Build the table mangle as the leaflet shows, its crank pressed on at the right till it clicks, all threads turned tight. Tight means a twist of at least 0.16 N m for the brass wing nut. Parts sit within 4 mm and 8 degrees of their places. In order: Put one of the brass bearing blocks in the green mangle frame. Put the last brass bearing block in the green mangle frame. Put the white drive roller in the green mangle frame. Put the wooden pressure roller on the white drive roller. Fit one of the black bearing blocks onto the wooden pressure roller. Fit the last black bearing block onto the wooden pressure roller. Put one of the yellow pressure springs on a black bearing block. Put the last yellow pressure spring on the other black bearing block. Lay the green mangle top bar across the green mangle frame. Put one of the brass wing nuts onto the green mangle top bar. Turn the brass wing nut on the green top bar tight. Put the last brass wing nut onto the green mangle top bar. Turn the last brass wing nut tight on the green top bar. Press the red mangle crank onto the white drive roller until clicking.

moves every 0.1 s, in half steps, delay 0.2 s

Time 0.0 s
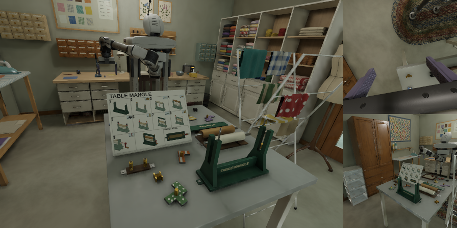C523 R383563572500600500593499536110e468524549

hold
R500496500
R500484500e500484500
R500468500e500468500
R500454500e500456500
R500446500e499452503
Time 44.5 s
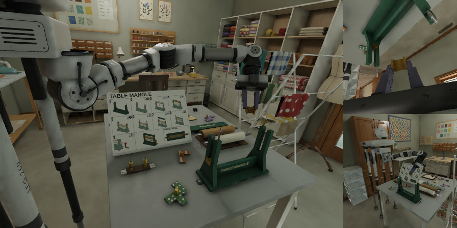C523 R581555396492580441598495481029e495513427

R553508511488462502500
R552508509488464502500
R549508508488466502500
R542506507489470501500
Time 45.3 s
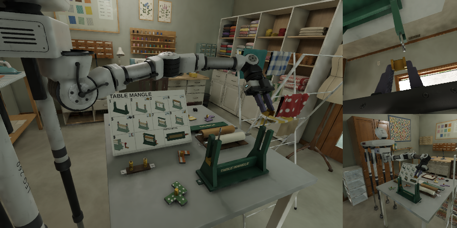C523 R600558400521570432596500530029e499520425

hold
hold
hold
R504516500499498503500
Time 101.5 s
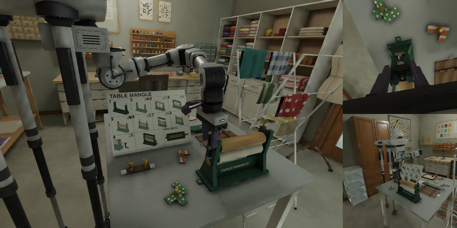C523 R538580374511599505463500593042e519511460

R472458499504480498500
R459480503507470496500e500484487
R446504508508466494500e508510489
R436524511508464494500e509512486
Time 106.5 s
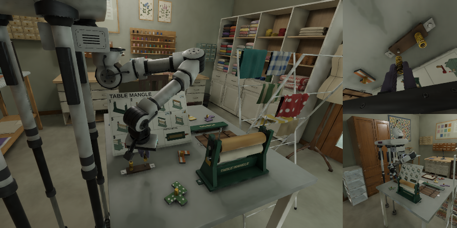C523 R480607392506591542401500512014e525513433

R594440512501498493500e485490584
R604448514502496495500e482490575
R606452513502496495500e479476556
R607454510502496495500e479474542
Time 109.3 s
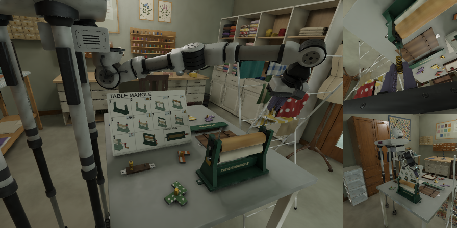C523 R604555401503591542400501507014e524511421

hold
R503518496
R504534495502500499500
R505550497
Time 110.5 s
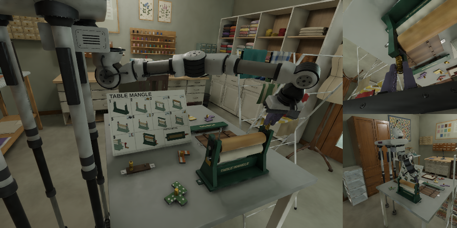C523 R605571400503590543400500507014e526518422

R500510500
R500506500
hold
hold
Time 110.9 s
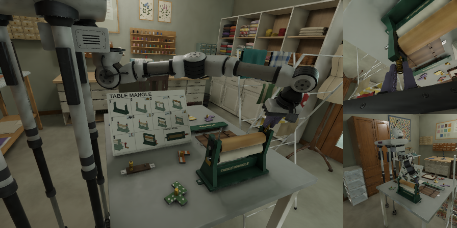C523 R605573400503590543400500507014e526519422

R500500500500500500524
hold
hold
hold
hold
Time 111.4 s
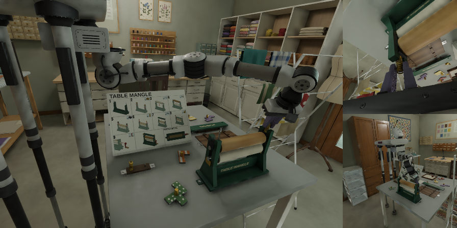C523 R605574400503590543400500507030e526519422

hold
R500492500
R500478500
R500462500
R500450500
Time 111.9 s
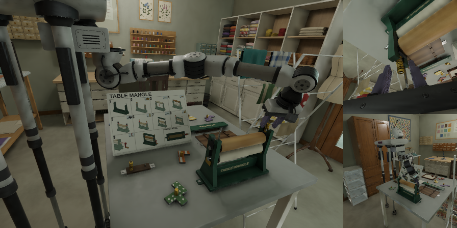C523 R605573400503590543400500507038e526519422

R497450499496508502500
R496462497490518507500
R490478498485528510500
R482486496483532511500
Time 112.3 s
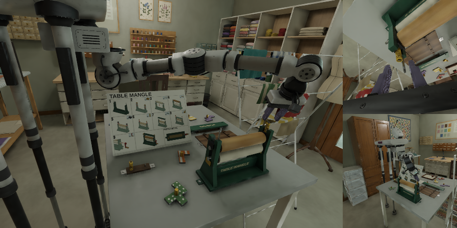C523 R604563400504591541401499510038e525514423

R474492498482534509500
R464500496482534509500
R456506498482534509500
R445510499484536508500
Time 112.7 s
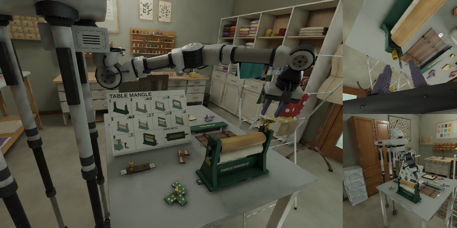C523 R601561399504595531405495530038e524510433

R436518499483536507500
R428522499483536507500
R420528501484534508500
R411532501486536507500
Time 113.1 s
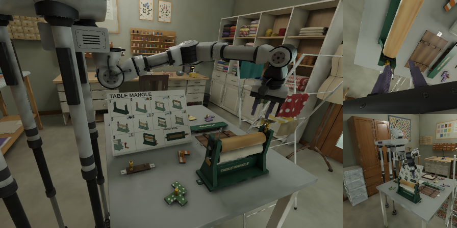C523 R588564399506598517418495557038e520508455

R403534503486536507500
R396534504485536506500
R392536504488534506500
R390536505489534506500
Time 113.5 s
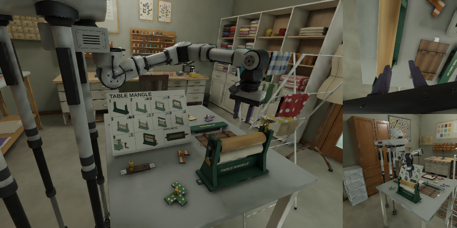C523 R569570399504600505435498576038e514510472

R389534504490532507500
R389534504491530509500e468516551
R389532504493530508500e470516543
R388530502495530507500
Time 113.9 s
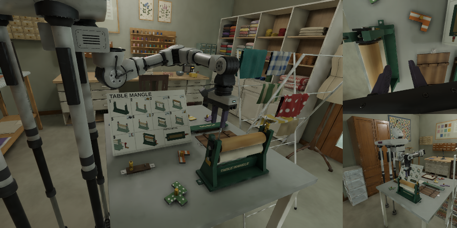C523 R549576400501600498453502588038e508513482

R388530497496530509500
R387528496498528513500
R386528494498528514500
R386528489498528514500
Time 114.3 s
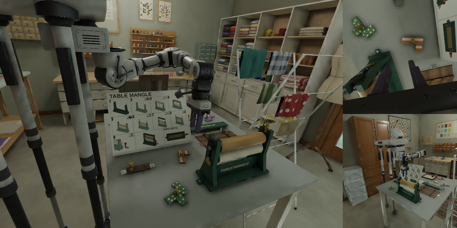C523 R526582401495600494472504596038e503517490

R387530482499526516500
R388530475501526520500
R391532469502524521500
R397534463503524523500
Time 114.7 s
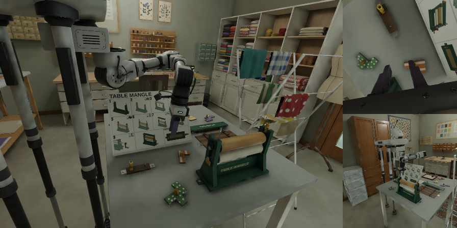C523 R499589398482598496493503600038e505522489

R407534460505520522500
R419532461505518522500
R436528463504512521500
R452522469502508517500
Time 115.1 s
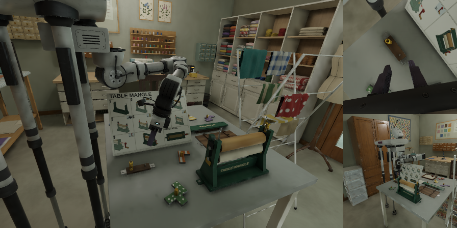C523 R481595392469595501508501600038e513527479

R471514479501506511500
R488506490
hold
R500500500
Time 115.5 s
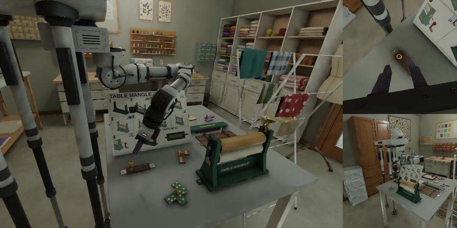C523 R470600385458590507515500599038e520534467

hold
Re501480497
Re502452490
Re501434484
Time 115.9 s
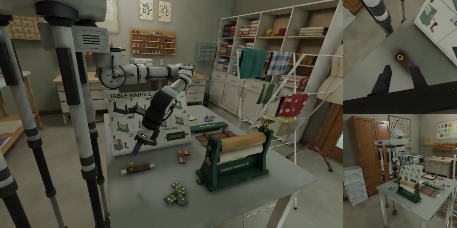C523 R470600385458591506515500599038e520534467

Re499428480
R498500501e496428479
Re495438482
hold
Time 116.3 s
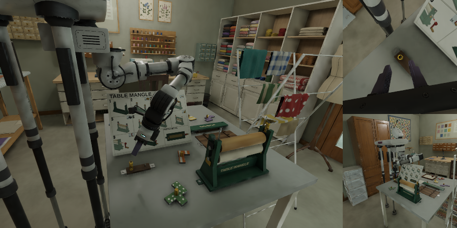C523 R470600385458591506515500599038e520523465

hold
hold
R489526501
R479552502
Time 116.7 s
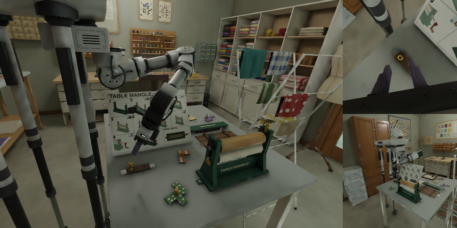C523 R470600385458591506515500599038e519515462

R477564503
R483560502
R488550502
R489538501
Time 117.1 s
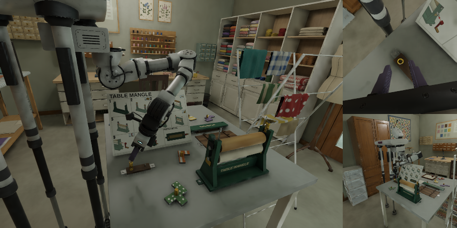C523 R466610386458590506515500599038e522521458

R494520501
hold
hold
hold
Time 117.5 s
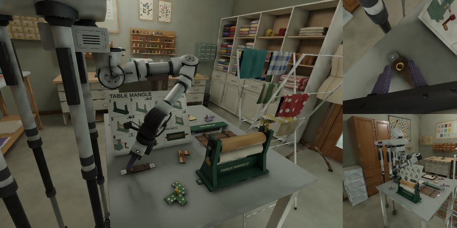C523 R464616386458590506515500599038e523524457

hold
R502500499500500500462
hold
R500500500
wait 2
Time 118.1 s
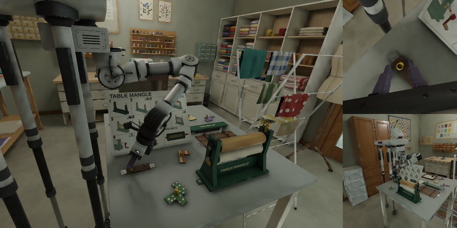C523 R464616386458591506515500599029e523524457

hold
R500498500
R500486500
R500472500
R500460500
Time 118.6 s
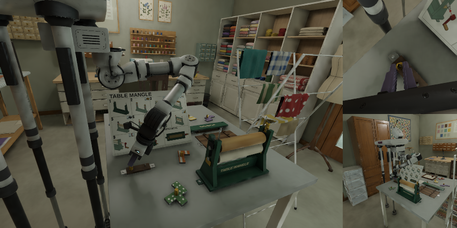C523 R464616386458591506515500599014e523524457

R500452500500498500500
R504452498501486502500
R510456497501472502500
R520458494502464504500
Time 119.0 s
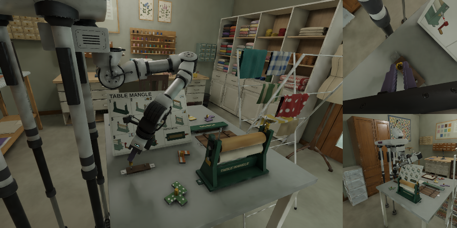C523 R464607386458591506514500599014e521518460

R528456492504462503500
R537456490504462503500e474466536
R545456488503460501500
R553456488503460501500
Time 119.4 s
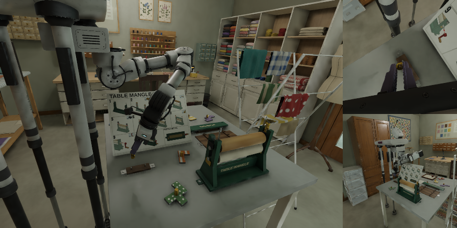C523 R468599385457590498492499600014e517514467

R557456488503460501500
R562458488503462501500
R562458488503462501500e479494529
R562460490502460499500e482508530
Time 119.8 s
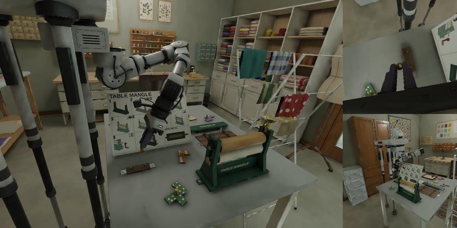C523 R480589382459590486461496592014e510507476

R563460492502460499500e482500525
R564460494504462498500e481482519
R563460495504462498500e484492517
R561462495502460499500e488508520
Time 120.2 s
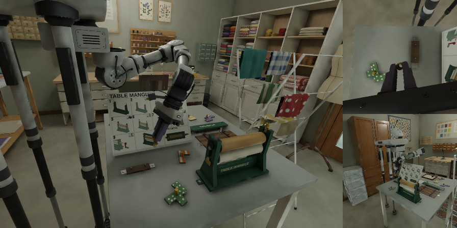C523 R492582380463590478439495579014e507507481

R561464495500460500500e487500518
R559464496502460499500e488492511
R557464497501460497500e490502512
R555466498501460497500e490500512
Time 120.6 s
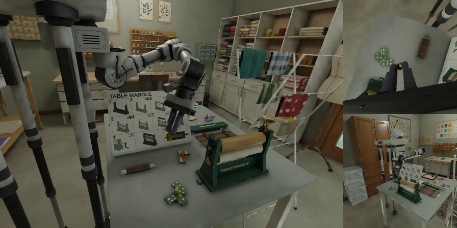C523 R504574379471591470420494559014e504506484

R555466498499462498500e489488506
R555468498499462498500e494496505
R553470497499460498500e496500505
R551472498499460498500e496498502
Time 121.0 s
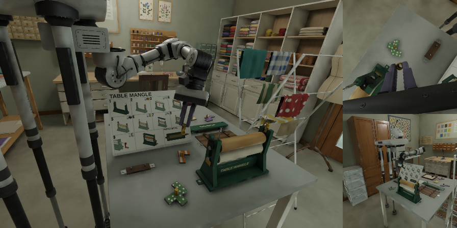C523 R516566378482592464406494534014e502505486

R551472498500460496500e499504503
R551472498498460496500e499496498
R550476497498462496500e495484496
R550478497498462496500e499486494
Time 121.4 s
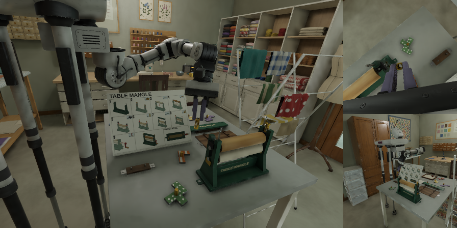C523 R527560378494592460400496506014e502505487

R545480495498464496500e505498493
R540482495498468496500e505498493
R534486496498474496500e508506494
R525490496498480496500e509510495
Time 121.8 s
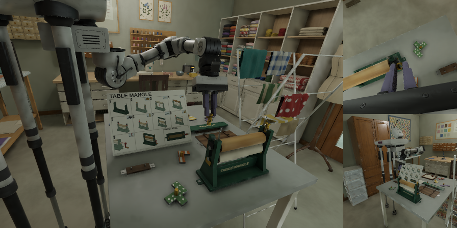C523 R538555377508591460403498476014e502503485

R519494497499486498500e509510495
R511498499e505506497
hold
hold
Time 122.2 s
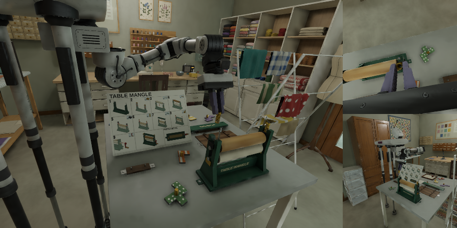C523 R543553376515591460407500464014e504505484

hold
R500520500
R501540502
R501552502
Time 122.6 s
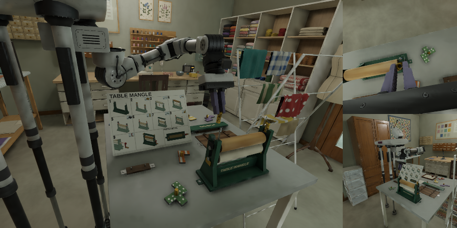C523 R544554376515591461407500464014e504505484

R500554500
R497550499
R500542500
R501530502500498500500
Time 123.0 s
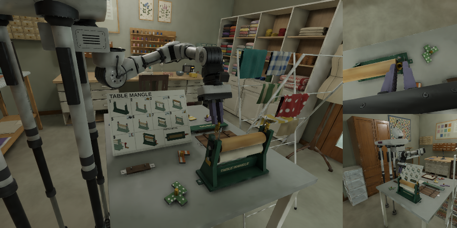C523 R543564377515591461407500464014e505509485

R500520500
R500518500
R500516500
R500514500
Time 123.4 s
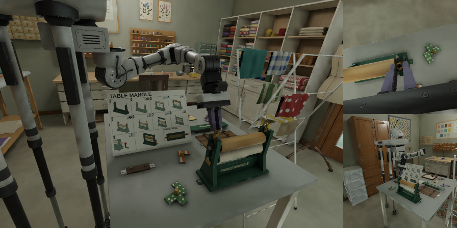C523 R543571377515591461407500463014e506512485

R500510500
R500506500
hold
hold
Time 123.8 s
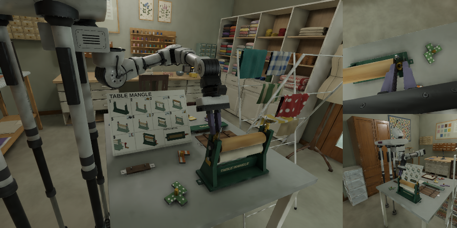C523 R543573377515591461407500463014e506513485

R500502500501500502540
R500502500501500502540
R500502500500500500540
R500502500500500500540
R500500500500500500540
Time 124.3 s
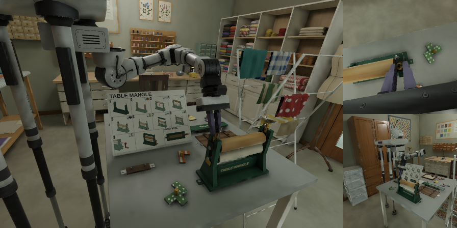C523 R543573377515591461407499463021e506513485

R500500500500500500534
hold
hold
hold
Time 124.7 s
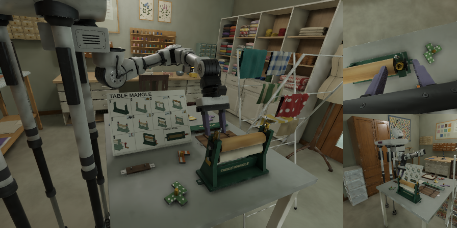C523 R543573377515591461407500464070e506513485

hold
R500492500
R500478500
R500462500
R498450501
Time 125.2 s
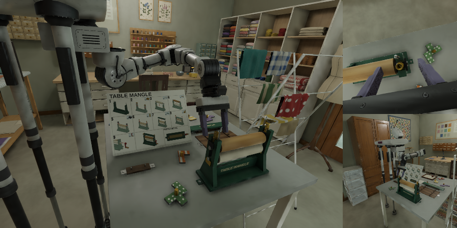C523 R543573377515591461407499464077e506512485

R501450506501494502500
R505460518501482506500
R510480536501470511500
R513498556501466511500
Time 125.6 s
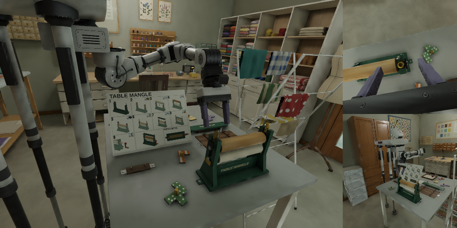C523 R543563377515591461407499462077e504508485

R518514574503464510500
R521524584505464509500
R521532588505464509500
R521536593503464510500
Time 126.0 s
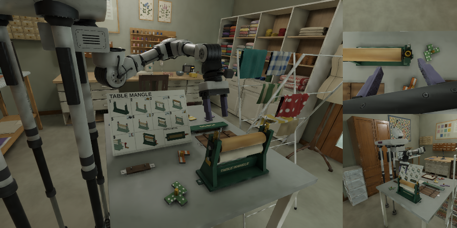C523 R546562388517592466419494442077e499505490

R523538596503462510500
R524540598505462509500
R524540598505464509500
R523540601503464510500
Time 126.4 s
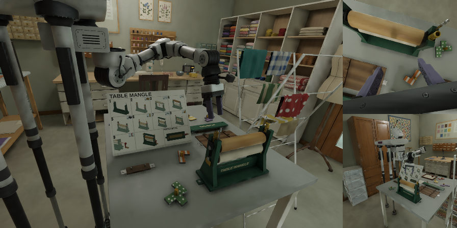C523 R551569407519594473437490423077e490506498

R523540601503464510500
R522540599506464511500
R521538597506464511500
R521538597506464511500
